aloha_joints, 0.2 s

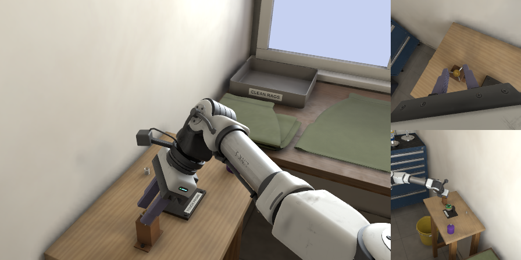R joints -77 101 87 115 114 84 -85, 751 227 933, 41 39 -82, 69 -72 0, 34. Torso joints 571. Camera 418 646 1451, 40 -74 -53, -88 -48 1
[-1.339, 1.757, 1.514, 2.007, 1.982, 1.469, -1.480, 0.31, 0.571]

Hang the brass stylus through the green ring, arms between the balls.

[-1.339, 1.754, 1.519, 2.008, 1.987, 1.467, -1.482, 0.31, 0.571]
